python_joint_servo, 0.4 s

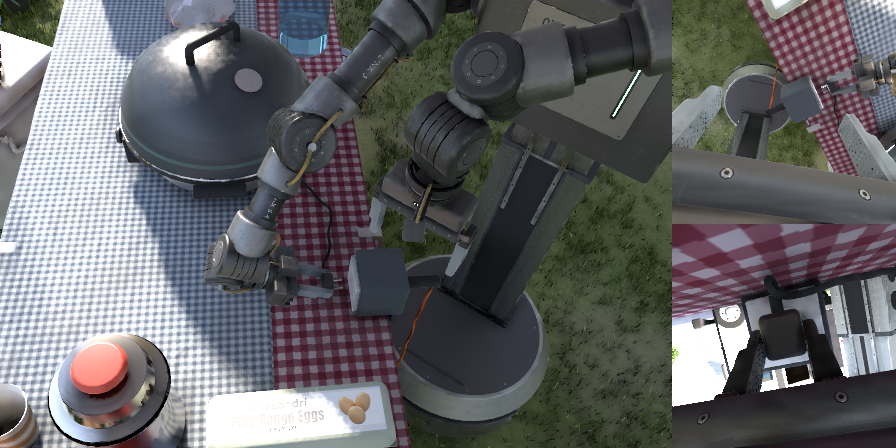R joints 63 15 -139 30 -55 93 158, 431 -240 56, -59 70 -39, -77 -64 0, 35. L joints 134 -16 -132 83 -37 48 -164, 508 -65 429, 0 0 -100, 0 -100 0, 110. Torso joints 811. Camera 1001 76 1106, -53 -29 -79, -56 83 7
right.servo_j([1.094, 0.270, -2.428, 0.521, -0.968, 1.615, 2.756])
right.gripper.move(0.035)
left.servo_j([2.340, -0.288, -2.298, 1.440, -0.651, 0.838, -2.858])
left.gripper.move(0.110)
torso.move(0.811)

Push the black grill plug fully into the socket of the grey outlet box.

right.servo_j([1.080, 0.263, -2.427, 0.521, -0.951, 1.639, 2.770])
right.gripper.move(0.025)
left.servo_j([2.341, -0.286, -2.298, 1.442, -0.651, 0.838, -2.858])
